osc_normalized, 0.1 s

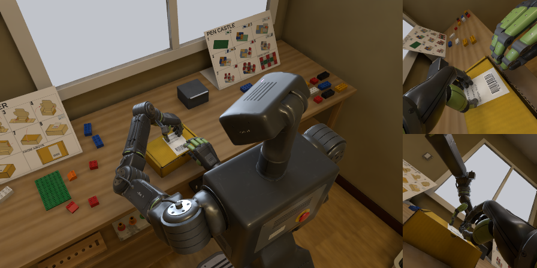R 447 -27 107, 90 11 -41, 40 12 91, 24, tips 15 27 124, 21 66 125, 4 67 125, -13 66 122, -27 69 109. L 560 -18 85, 0 0 -100, -12 99 0, 36, tips 15 -21 125, 21 -73 126, 4 -72 125, -13 -73 122, -28 -75 109. Base. Camera -266 377 1082, 57 -37 -73, -55 -84 0

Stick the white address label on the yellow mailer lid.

[0.000, 0.000, 0.000, 0.000, 0.000, 0.000, 0.49, 0.000, 0.000, 0.000, 0.000, 0.000, 0.000, 0.000, 0.000, 0.000, 0.000, 0.000, 0.000, 0.000, 0.000, 0.000, 0.000, 0.000, 0.000, 0.000, 0.000, 0.000, 0.26, 0.000, 0.000, 0.000, 0.000, 0.000, 0.000, 0.000, 0.000, 0.000, 0.000, 0.000, 0.000, 0.000, 0.000, 0.000, 0.000, 0.000, 0.000]
